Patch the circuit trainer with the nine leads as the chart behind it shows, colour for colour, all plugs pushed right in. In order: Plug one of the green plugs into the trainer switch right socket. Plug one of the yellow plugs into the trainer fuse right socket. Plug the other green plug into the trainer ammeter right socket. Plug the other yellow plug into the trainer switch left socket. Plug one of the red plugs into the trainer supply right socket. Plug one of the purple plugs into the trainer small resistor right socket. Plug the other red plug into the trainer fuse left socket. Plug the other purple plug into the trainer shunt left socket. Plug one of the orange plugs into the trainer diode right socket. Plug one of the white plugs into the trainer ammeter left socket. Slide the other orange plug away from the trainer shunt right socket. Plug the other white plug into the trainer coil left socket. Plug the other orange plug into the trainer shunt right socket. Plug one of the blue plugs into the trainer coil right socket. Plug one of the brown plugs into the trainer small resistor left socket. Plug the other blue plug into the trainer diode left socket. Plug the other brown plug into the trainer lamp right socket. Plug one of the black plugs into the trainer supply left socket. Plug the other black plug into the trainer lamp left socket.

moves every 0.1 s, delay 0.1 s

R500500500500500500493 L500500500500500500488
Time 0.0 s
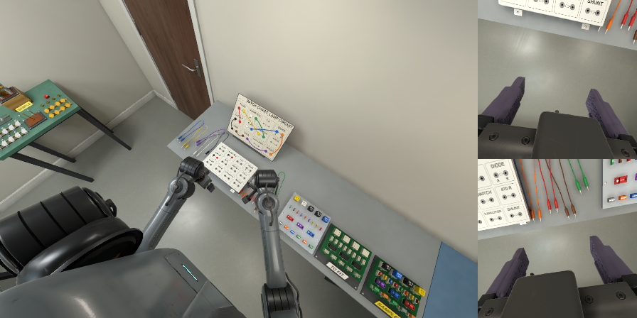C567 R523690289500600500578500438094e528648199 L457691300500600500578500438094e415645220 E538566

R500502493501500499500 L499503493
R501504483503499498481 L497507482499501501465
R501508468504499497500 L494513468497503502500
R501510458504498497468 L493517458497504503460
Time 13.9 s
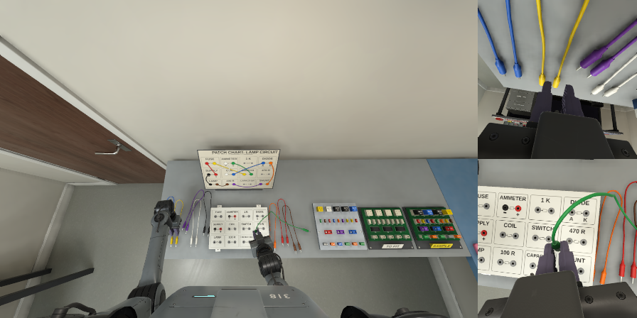C569 R519722236487587548597500526010e585633159 L411744233500582442600500500020e430650191 E500569

R486524505515500504500
R493523504509500503500
R497520502504500502500
R500512501
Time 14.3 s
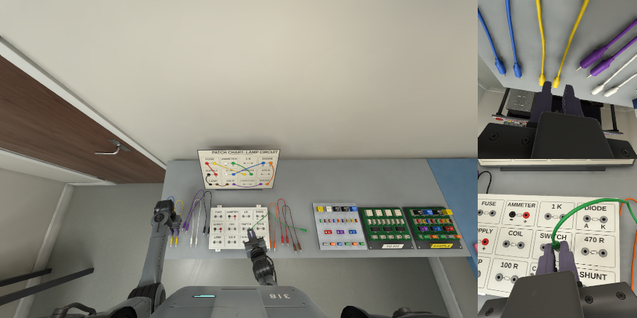C569 R514733238483576563597500526010e578637162 L411744233500582442600500500020e430650191 E500569

hold
hold
hold
hold
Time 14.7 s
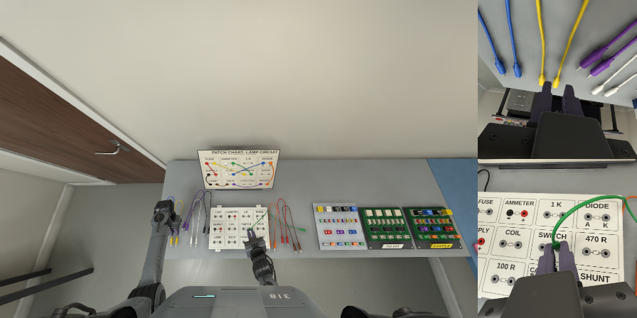C569 R514734238483576563597500526010e577637162 L411744233500582442600500500020e430650191 E500569

hold
hold
hold
hold
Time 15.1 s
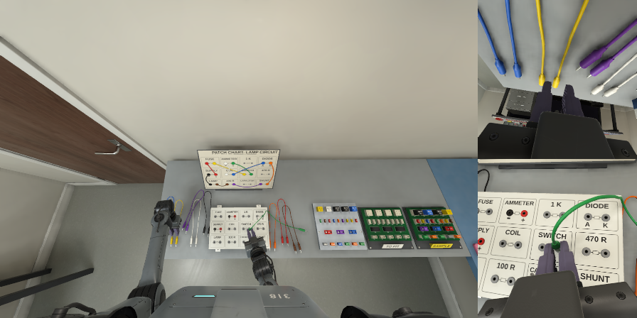C569 R514734238483576563597500526010e577637162 L411744233500582442600500500020e430650191 E500569

R500502501 L500501495497500500500
R500505501 L500503489492500500497
R500505501 L500504484489500500500
R500505500 L499505482487500500500
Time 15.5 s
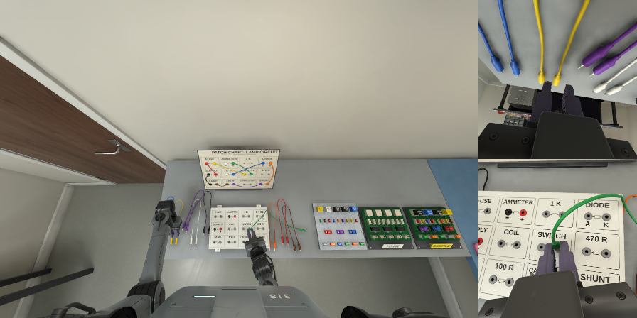C569 R514736238483576563597500526010e577638163 L411745230500577436600500500020e429650193 E500569

R500509499 L500508483488500500500
R501512498 L500511487491500500500
R501513496 L500512492495500500500
R501514495 L500511496
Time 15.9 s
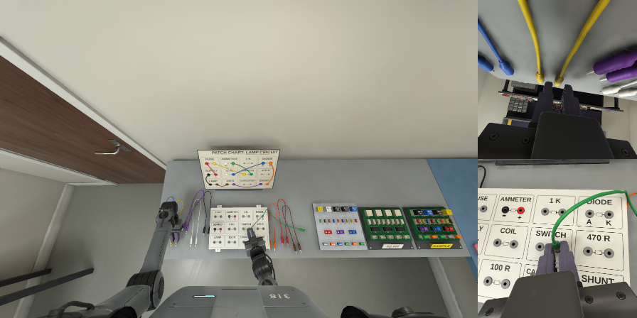C569 R514739238483575564597500526010e576639164 L411749223500566425600500500017e427650200 E500569

R501513495
R502509495
R501506497 L499500499
R501503498 L499500499500500500484
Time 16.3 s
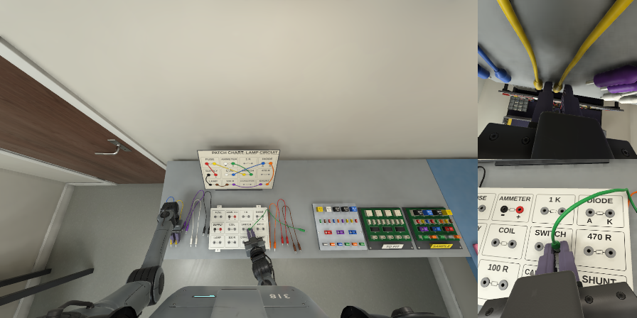C569 R514740238483574565597500525010e575639164 L411751223500566425600500500017e426650203 E500569

R501502499
L500500499
hold
hold
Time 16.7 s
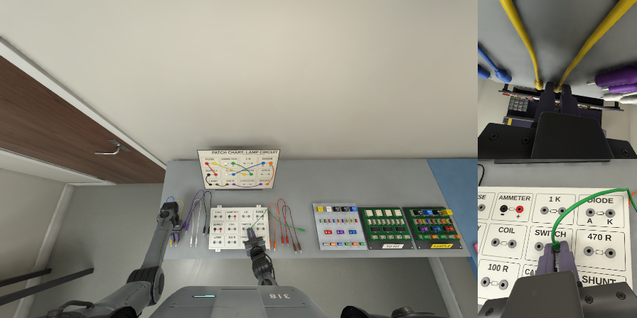C569 R514740238483575564597500526010e575639164 L411751223500566425600500500011e426650203 E500569

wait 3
R501502498499500499510
R501502498499500499507
hold
hold
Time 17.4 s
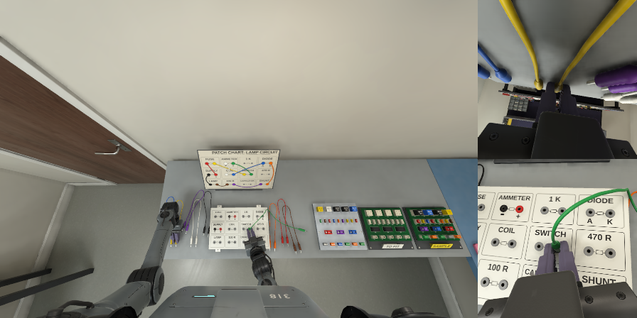C569 R514740238483575564597500526010e575639164 L411751223500566425600500500010e426650203 E500569

hold
hold
R500495497 L500495500502500500500
R502486490 L500486501506501500500
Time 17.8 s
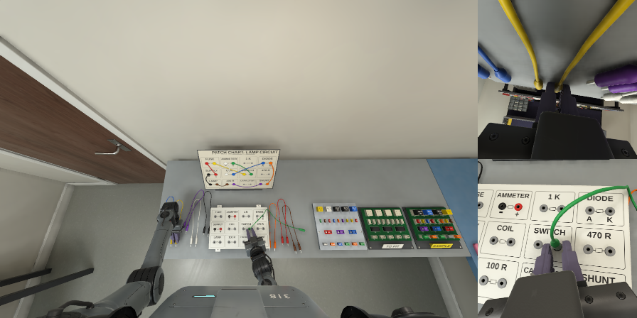C569 R514740238483576563597499526017e575639164 L411751223500566425600500500010e426650203 E500569

R506476483498498499500 L503478502510502500500
R509467481494495498500 L508471504514502500500
R513463485490492497500 L513468507517503499500
R516464488488490496500 L515468508517503499500
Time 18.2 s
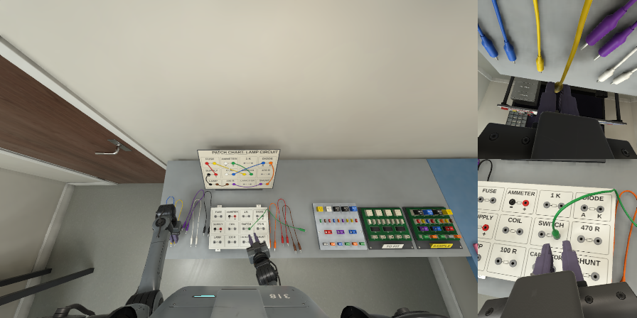C569 R517728231482580557595499531017e582633158 L413740225498578438600500497010e429649187 E500569

R518466492487489495500e537484503 L519470509517503499500
R520469495487489494500 L522473511518503499500
R523474497487489493500 L525476512518503499500
R525479498488489493500 L527478513518503499500
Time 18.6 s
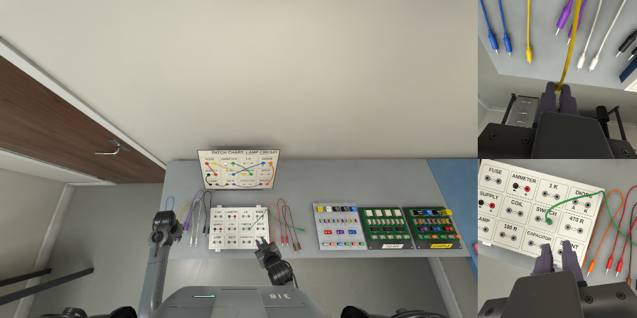C569 R525714227481591537589500546017e598626158 L421727229497592461600500492010e436643169 E500569

R527483502488489493500 L529481514518503498500
R528486503488489492500 L531485514518503498500
R529490505489489491500e503496497 L532488515518503498500
R529494506489489491500e468503471 L533489515518503498500
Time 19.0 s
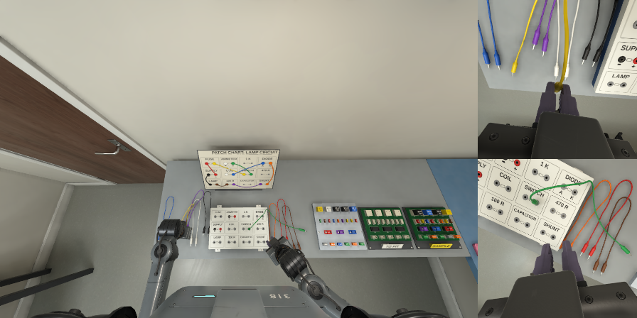C569 R537706228487598518579499561017e609622164 L435719235498599488599501488010e436636157 E500569

R531499506489489490500e438512462 L534492516518503497500
R533503506489489490500e429519474 L535495516518503497500
R534507507489488490503e443522494 L536499516518503497500
R533511509490488489500e470521512 L535502516518503496500
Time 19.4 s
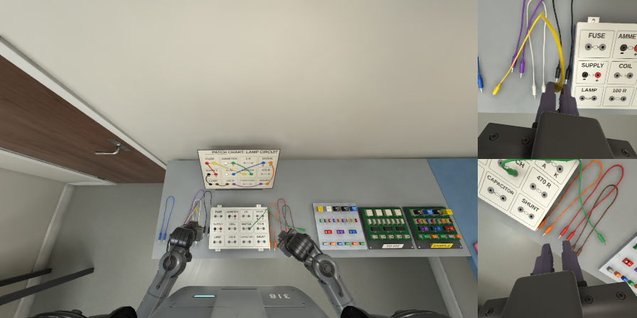C569 R552706230501600500568499573017e588626152 L450716242502599515599501484010e421631154 E500569

R530516510491489488500 L534506515518503496500
R530519511492489488500 L532509515518503497500
R529523510492488488500 L529512515518503497500
R526528509492489488500 L525515514518503496500
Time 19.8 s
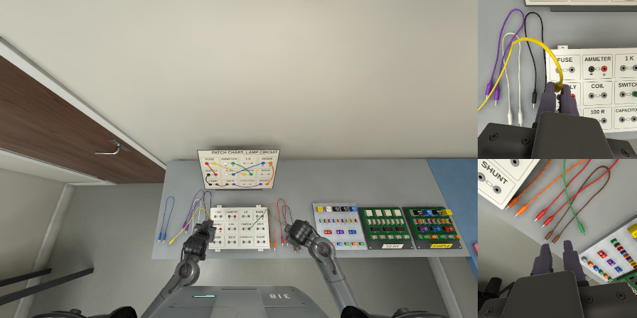C569 R565713234519597488554500584020e584634160 L465719249508591541598501479010e416632157 E500569

R524532509493489487500 L520520512517503496500
R522537509494489487500 L515524511516503496500
R520540507494489488500 L509524508513503496500
R516542505495490488500 L504522504507502498500
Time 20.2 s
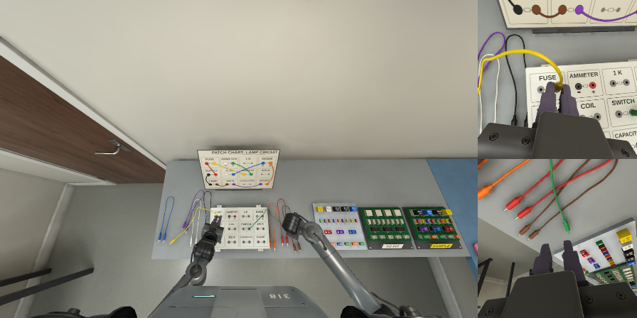C569 R576729238541590483539500592020e598638181 L473729254515578561597501475010e420635160 E500569

R512537503496492490500 L500516501502500499500
R509527502497494493500 L500507501
R504517500499496496500 L500502500500500500500
R500507500
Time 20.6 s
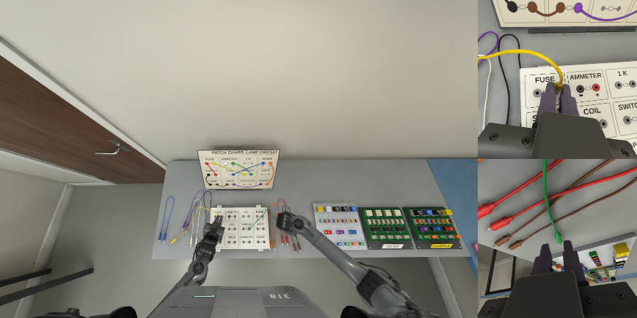C569 R581743240555582484528500596020e601641200 L473734254517575564597500475010e421638163 E500569

hold
R499500500
hold
R502501499499500499500 L500501499
R506502498498500495500 L500503499
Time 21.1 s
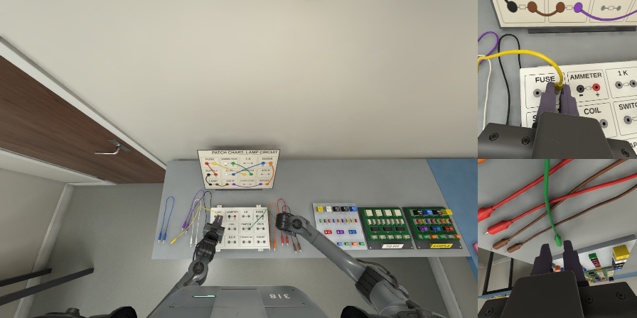C569 R581744240555582485527500596020e601641203 L473734254517575564597500475010e421638163 E500569

R511503497498500492500 L500505499
R515504496497500490500 L500506500
R517506495497501489500 L500507500
R515509496497501489500 L499510498
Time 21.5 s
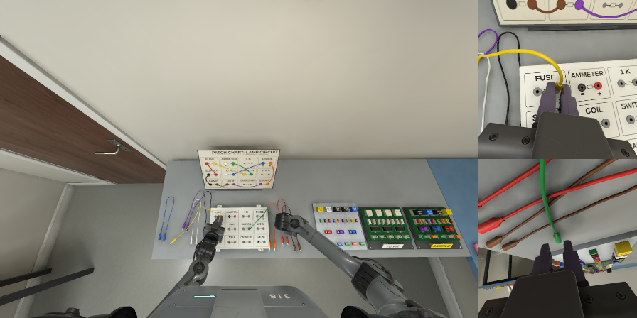C569 R586745238564575482527500596020e598642206 L473736254517575565597500475010e422638164 E500569

R512511496498500491500 L499513497
R507513498499500495500 L499515496
R503511499 L499514495
R501505500 L499513495
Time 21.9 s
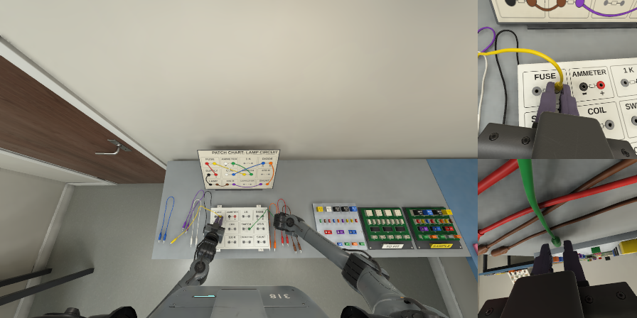C569 R591750237573565479528500596020e593644212 L473739254517573566597500475010e423639165 E500569

L499508496
L499505497
R501501498500500501480 L499504498
L499503498
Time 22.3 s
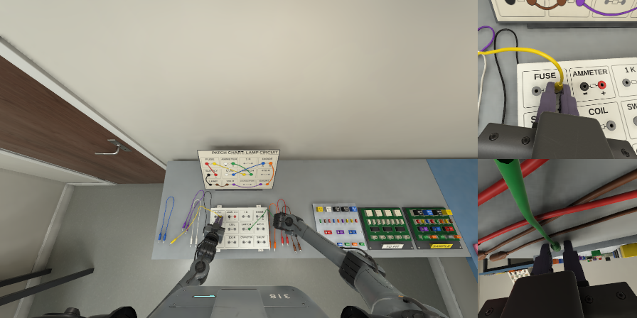C569 R591751237573565479528500596020e592645212 L473740254517573566597500475010e423639165 E500569

R501501498500500500500
hold
hold
hold
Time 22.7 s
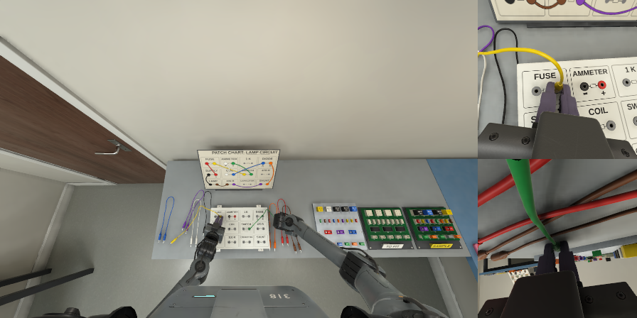C569 R591751237572566479528500596010e592645212 L473740254517574565597500474010e423639165 E500569

hold
hold
L499503498499500501510
L499503498499500501507
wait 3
L501500500
R500496499500501502500 L500495496
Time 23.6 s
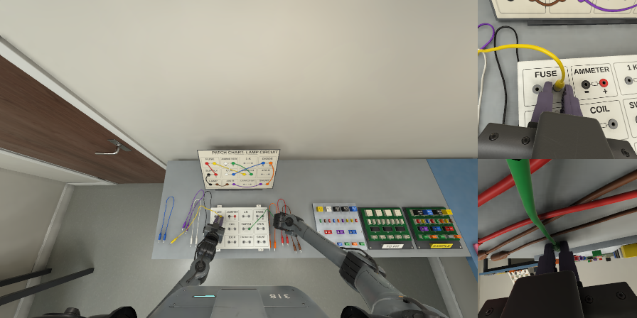C569 R591751237572566479528500596010e592645212 L473740254517574565597501474017e423640165 E500569

R499486499501502506500 L498486489
R494473499503504509500 L495477482497500501500
R489462500504506512500 L492470480491501502500
R483455502505506514500 L488467481487502503500
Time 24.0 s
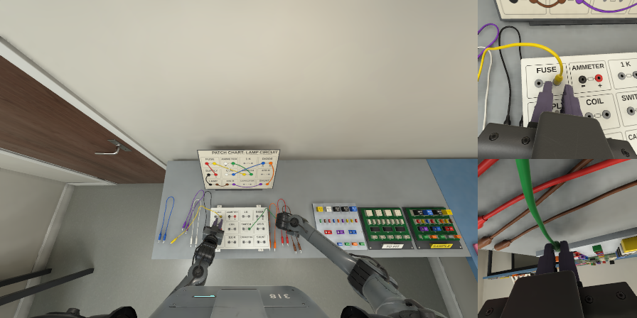C569 R589743236564574478533500594010e600641199 L472733248516577562597500474017e418634158 E500569

R478453503506506514500 L486467484484502504500
R474454503506507514500 L484469485483502505500
R470456504507507515500 L482471487483503506500
R465461504508507515500 L480475488483503506500
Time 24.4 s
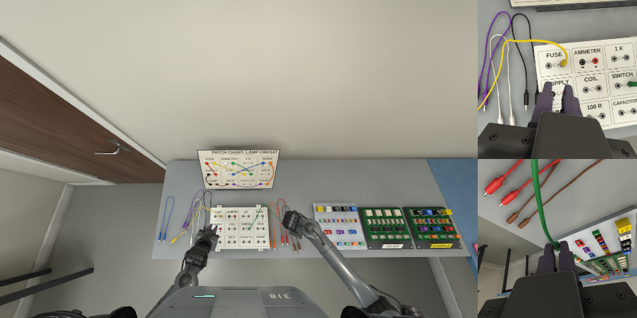C569 R580725238546586479541500591010e597639182 L466720242513589544596500471017e412629154 E500569

R462464505508507514500 L478477488483503506500
R459468506508507514500 L476481490483504506500
R456473506508507515500 L474484491483504506500
R453477506509508515500 L472488491483505506500
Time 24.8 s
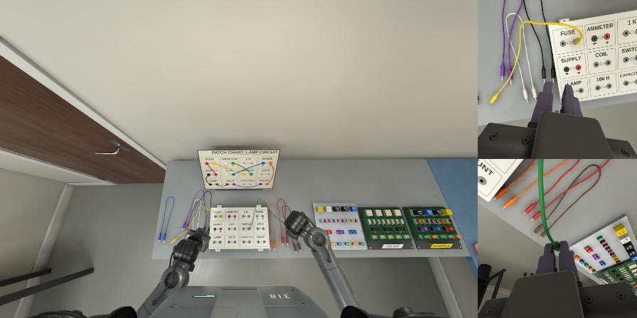C569 R564709240524596487550500587010e582638166 L457709236506598519594500466017e408627154 E500569

R451481507510508514500 L470492491483506507500
R451486508510507514500 L470497492483506507500
R450491509510507514500 L468502495484506508500
R448496509511507514500 L467508495485508508500
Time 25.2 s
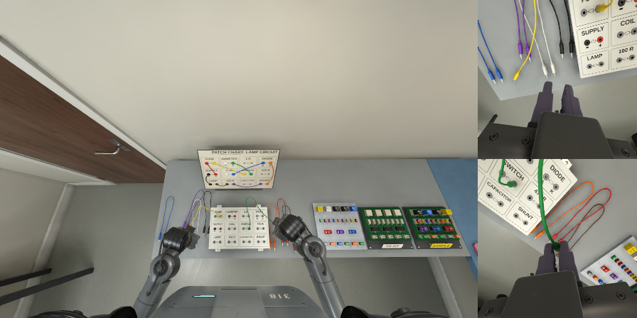C569 R543700243502600499560499580010e573637161 L444705233497600494591500458017e420630152 E500569

R448501510511507513500 L466514497485509508500
R451506509511506513500e562503552 L469521498486508508500
R456511507510506512500e549501554 L471526499489509508500
R461516505510506512500e524503542 L472530498490509507500
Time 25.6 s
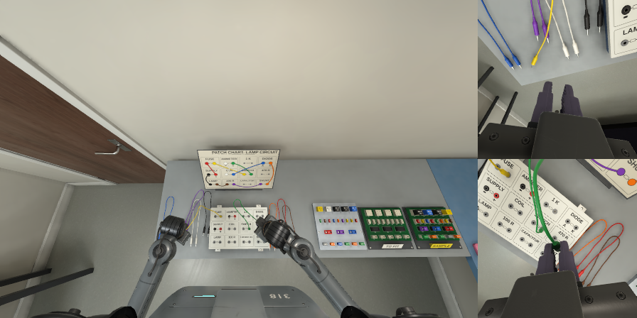C569 R521700248484597517568499573010e593638175 L429711231483595473585500447017e418636161 E500569

R462523507511506512500e503507528 L474538498490510507500
R463529509512507511500 L478545499491511507500
R467535509513507511500 L481546500493510507500
R473541508514507510500 L486544499494509505500
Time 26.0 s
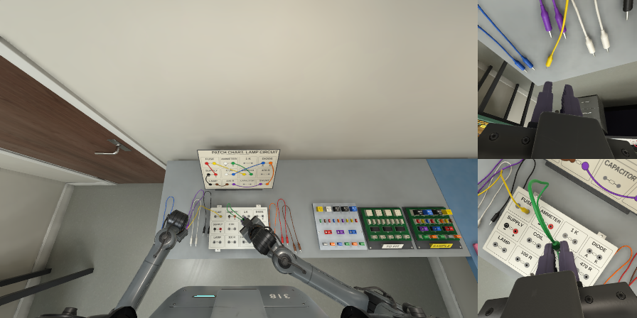C569 R504709251470589534575500566010e597641188 L418728230468587463576500434017e410640174 E500569

R482544507513507509500 L492534499496506503500
R488543506510505507500 L495522499498504502500
R494535504506503504500 L498511500
R499524502503501502500 L500503500500501500500
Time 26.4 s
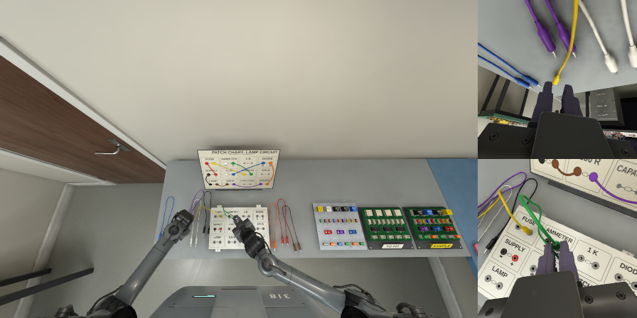C569 R494727254463577552581500559010e585645188 L413743230458582461569500427017e408643185 E500569

R501512501
R501504500
hold
hold
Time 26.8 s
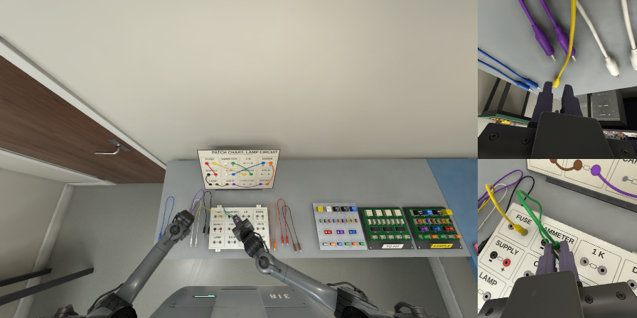C569 R494734254462574555582499558010e582647189 L413744230458582461568500427017e408643186 E500569

R500503500 L497502497498500502500
R500505501 L493503494496500505500
R500506501 L490504491494501507500
R501506500 L488505489493501507500
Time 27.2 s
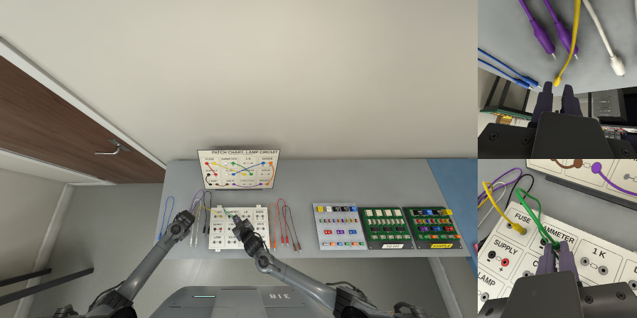C569 R494735254462574555582499558010e582647189 L411745228454578458568500426017e407644188 E500569

R501508499 L488508488493501507500
R501512498 L489510489494501507500
R502514497 L493512493
R503514495 L497512497499500501500
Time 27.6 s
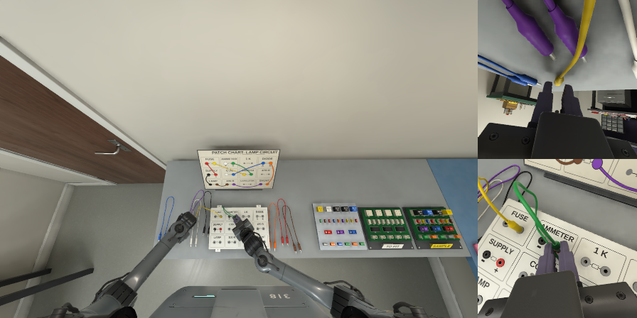C569 R494738254461574555582499558010e580647189 L406749224445569452566500425017e408645193 E500569

R503513495 L499507499
R503510495
R502507496
R501504498497500498510 L500500498500500500483
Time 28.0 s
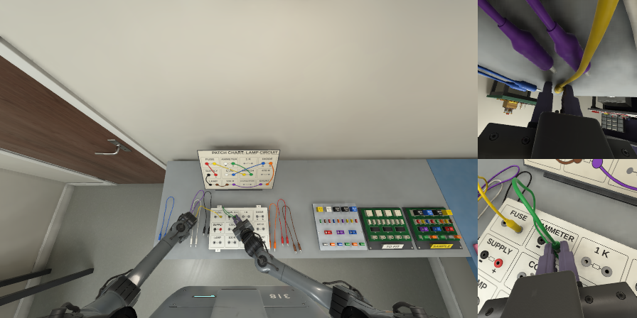C569 R494739254461573556582499557010e580647189 L406751224445568452566500425017e410646196 E500569

R501504498497500499507
hold
R501504498499499499500
R500501499
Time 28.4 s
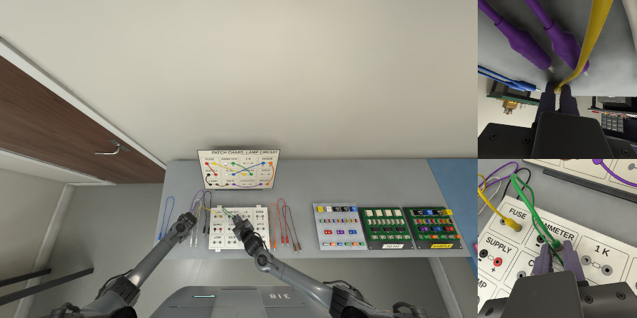C569 R494740254462575555582500558020e579648190 L406751223445568452566500425011e409646196 E500569

hold
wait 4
L501501500
hold
hold
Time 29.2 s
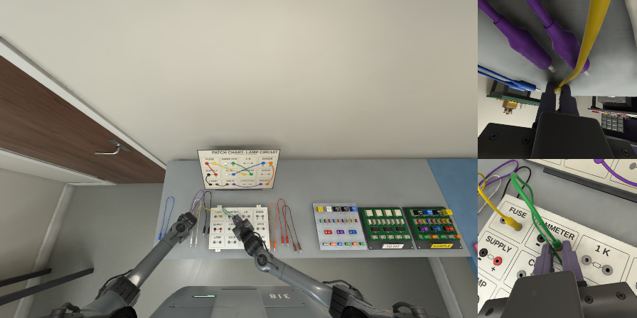C569 R494740254462575554582499558017e580647190 L406751223445568452566500425010e410646196 E500569

R505491494 L503491500503499497500
R510481488500501500500e519493492 L505480501506499493500
R514472482496502498500 L508472500508499490500
R518464484493504495500 L512467502511498488500
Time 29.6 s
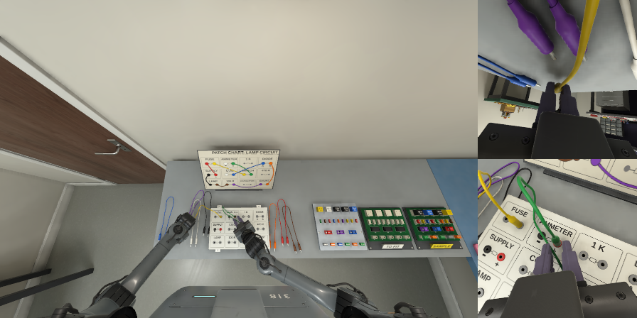C569 R497736251462575554582499557017e584646188 L407747223449573454567500426010e407644190 E500569

R522461486490506493500 L516465504512498487500
R525462486487507492500 L519465503513499487500
R528465489486508492500 L524466504513499487500
R530470491486508492500 L527468505513499487500
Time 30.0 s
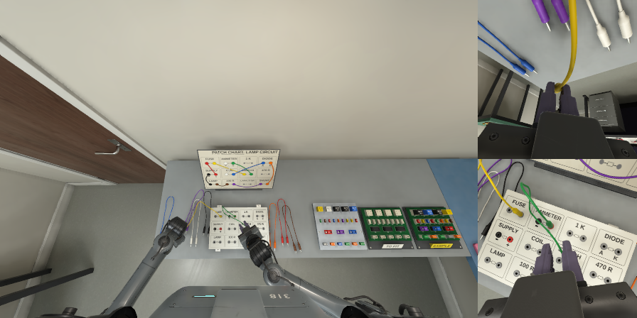C569 R506720244474586545586500551017e593641181 L414732225466588468569500427010e405636170 E500569

R532476491486507492500 L530470505513498487500
R532480492486508493500 L533471505513498487500
R533485493485508493500 L536473505514498487500
R534491494484508493500 L539475506514498487500
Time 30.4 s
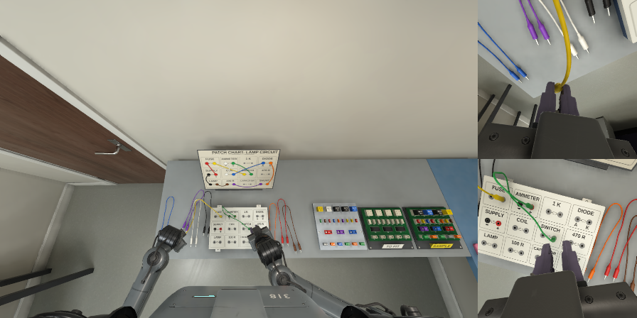C569 R519708240488595527591500541017e597638179 L427718227485598485571500429010e416630154 E500569

R533496496484508494500 L543478506513498487500
R533501496485507494500 L547481506513497487500
R533506495485507495500 L549484506514497488500e500483485
R533511497484508495500 L553487507514497488500e493486490
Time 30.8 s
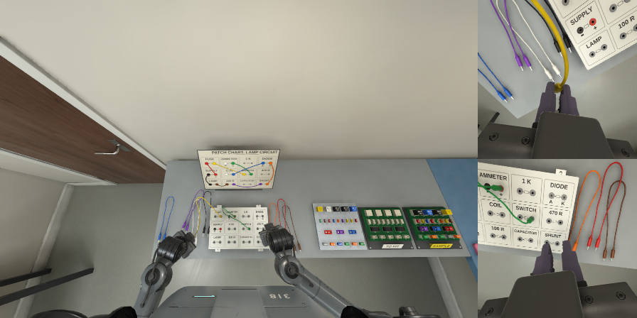C569 R534706238498600505595500530017e595637174 L446708229505600505573500432010e427622143 E500569

R531517496484508495500 L554491506514496488500e499491493
R530521498484507496503 L557496507514496488500e511495494
R528527497484507497500 L557502507513496489500
R524532497484507497500 L555507507512496491500
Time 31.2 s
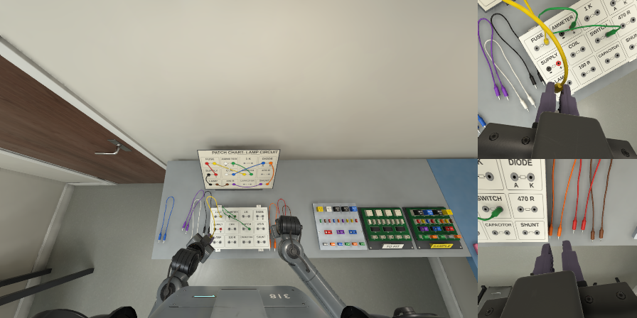C569 R548712236503598480598500519017e582640170 L470704232522594527577500436010e427618139 E500569

R521537498484507497500 L552514507511495492500
R519541498485507497500 L549521508511495492500
R515543497486507498500 L543529508510495493500
R511542497487506499500 L536536506509494494500
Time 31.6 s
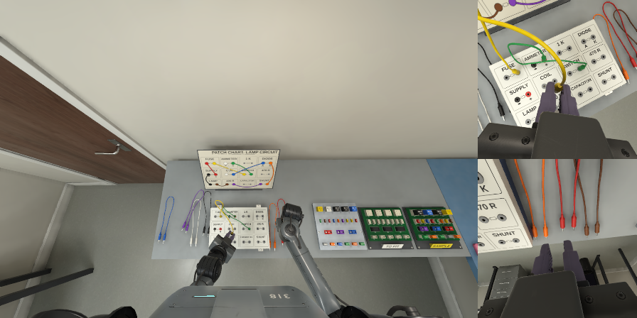C569 R557729235503590457600500508020e570646179 L493710235531584544582501442010e438621141 E500569

R507533498490505499500 L525542506507494495500
R504522498494503500500 L515543505505495497500
R501511499 L507535503502497498500
L502525500
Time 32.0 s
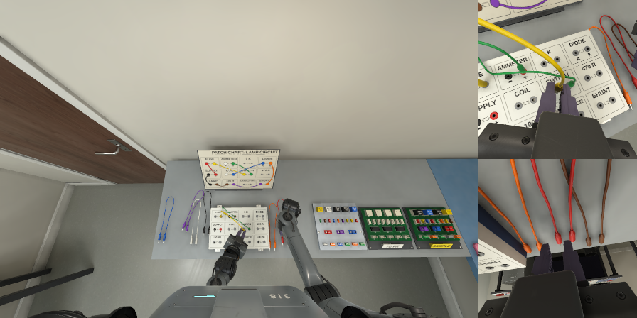C569 R561743233500582443600500500020e562650191 L505728238532576556586501450010e446629150 E500569

R500500500 L499513500500500500500
hold
L500500500
hold
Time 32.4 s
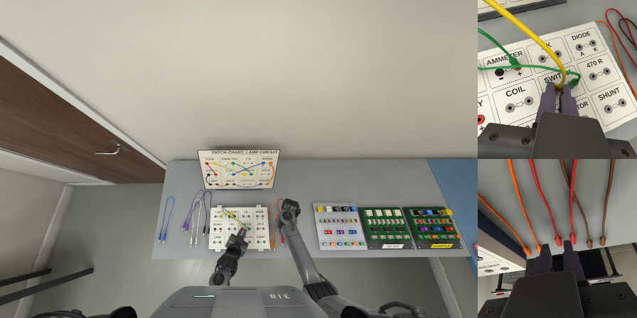C569 R561744233500582443600500500020e561650192 L505734238532576557587500450010e447632153 E500569

hold
hold
hold
hold
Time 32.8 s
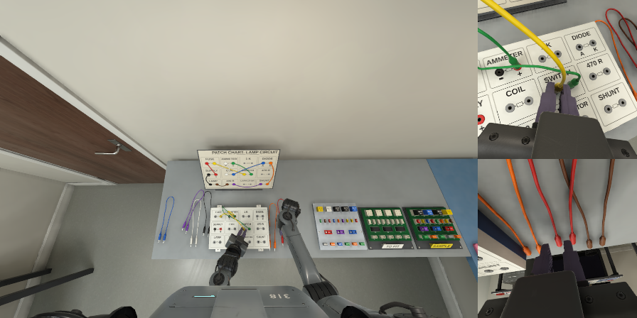C569 R561744233500582443600500500020e561650192 L505734238532576557587500450010e447632153 E500569

hold
R500502495496500500497 L499502500
R500503490493500500500 L498503500
R500502493495500500500 L499502500
Re500499498
